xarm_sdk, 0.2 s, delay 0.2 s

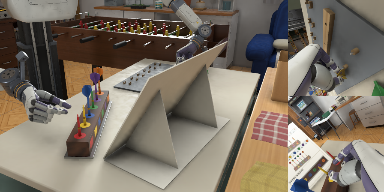R 583 -165 105, 62 73 -28, 76 -65 0, 7, tips 15 31 124, 15 63 126, 7 43 74, -10 40 66, -22 39 59. L 397 529 30, 58 -54 -61, 80 50 32, 1, tips 15 -28 124, 18 -44 123, 6 -43 72, -10 -40 64, -22 -39 58. Base. Camera 1279 -425 448, -72 57 -40, 62 78 0
right.set_servo_cartesian([583.2, -165.3, 105.2, -179.9, -73.9, 49.3])
right.set_gripper_position(65)
right.move_thumb(15.5, 30.7, 124.3)
right.move_index(15.4, 63.0, 125.7)
right.move_middle(6.5, 43.0, 73.9)
right.move_ring(-10.2, 39.9, 65.7)
right.move_little(-21.7, 39.5, 59.4)
left.set_servo_cartesian([397.3, 528.9, 30.1, 152.0, 46.7, 100.9])
left.set_gripper_position(9)
left.move_thumb(14.7, -27.7, 124.4)
left.move_index(18.5, -44.0, 123.1)
left.move_middle(5.6, -43.5, 72.3)
left.move_ring(-10.0, -40.3, 64.4)
left.move_little(-21.5, -39.2, 58.0)
base.move(0.0, 0.0, 0.0)

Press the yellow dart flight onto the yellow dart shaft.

right.set_gripper_position(69)
right.move_thumb(15.5, 30.8, 124.3)
right.move_index(15.8, 62.7, 125.8)
right.move_middle(6.5, 43.1, 74.0)
right.move_ring(-10.2, 39.9, 65.5)
right.move_little(-21.5, 39.2, 59.5)
left.set_servo_cartesian([397.2, 528.8, 40.7, 152.0, 46.7, 100.9])
left.set_gripper_position(0)
left.move_thumb(16.7, -41.3, 121.3)
left.move_index(19.0, -37.1, 120.6)
left.move_middle(6.3, -43.4, 68.3)
left.move_ring(-9.8, -40.3, 60.2)
left.move_little(-20.6, -39.8, 55.2)
